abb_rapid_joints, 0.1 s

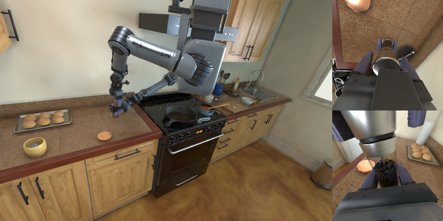R joints 8 43 -46 94 -2 6 -164, 516 -131 1055, 70 66 -28, 72 -63 31, 53. L joints 105 -6 -130 87 -32 8 -131, 489 -118 1152, 14 -30 -95, 64 -70 31, 81. Torso joints 677. Base. Camera 194 903 1669, -7 -88 -47, -99 0 13
T_ROB_R: MoveAbsJ [8.1,42.5,-46.2,94.0,-2.4,5.9,-163.7], vmax, fine, tool0;
T_ROB_R: g_MoveTo 52.7;
T_ROB_L: MoveAbsJ [105.4,-6.1,-130.0,86.7,-32.2,7.8,-131.4], vmax, fine, tool0;
T_ROB_L: g_MoveTo 80.8;
Set_torso [676.5];
Set_base [0.0,0.0,0.0];

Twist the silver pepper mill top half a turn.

T_ROB_R: MoveAbsJ [8.1,42.6,-46.1,94.0,-2.4,5.8,-163.6], vmax, fine, tool0;
T_ROB_R: g_MoveTo 42.8;
T_ROB_L: MoveAbsJ [105.4,-6.0,-130.1,86.6,-32.2,8.0,-131.5], vmax, fine, tool0;
T_ROB_L: g_MoveTo 83.8;
